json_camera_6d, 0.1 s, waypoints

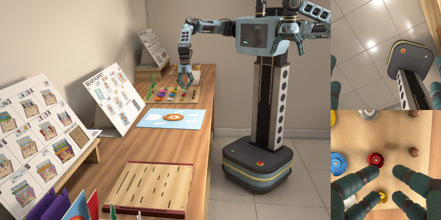R 125 -151 1677, 6 93 36, 97 3 -25, 14, tips 19 -15 131, 19 15 132, -19 16 131, -19 -15 131. L 588 -285 1316, 7 93 37, -78 -18 59, 112, tips 19 66 131, 19 -66 131, -19 -66 131, -19 66 131. Base. Camera 1343, -7 -93 -37
{"right": {"position": [0.125, -0.151, 1.677], "rotation": [0.247, -0.368, 0.896, 0.967, 0.034, -0.252], "gripper": 0.014, "thumb": [0.019, -0.015, 0.131], "index": [0.019, 0.015, 0.132], "middle": [-0.019, 0.016, 0.131], "ring": [-0.019, -0.015, 0.131]}, "left": {"position": [0.588, -0.285, 1.316], "rotation": [-0.617, 0.326, -0.716, -0.784, -0.179, 0.594], "gripper": 0.112, "thumb": [0.019, 0.066, 0.131], "index": [0.019, -0.066, 0.131], "middle": [-0.019, -0.066, 0.131], "ring": [-0.019, 0.066, 0.131]}, "base": [0.000, 0.000, 0.000]}

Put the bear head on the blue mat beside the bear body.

{"right": {"position": [0.126, -0.209, 1.797], "rotation": [0.360, -0.363, 0.859, 0.930, 0.072, -0.360], "gripper": 0.014, "thumb": [0.019, -0.016, 0.131], "index": [0.019, 0.015, 0.132], "middle": [-0.019, 0.016, 0.131], "ring": [-0.019, -0.015, 0.131]}, "left": {"position": [0.588, -0.285, 1.317], "rotation": [-0.617, 0.325, -0.717, -0.784, -0.177, 0.595], "gripper": 0.112, "thumb": [0.019, 0.066, 0.131], "index": [0.019, -0.066, 0.131], "middle": [-0.019, -0.066, 0.131], "ring": [-0.019, 0.066, 0.131]}, "base": [-0.001, -0.001, 0.000]}
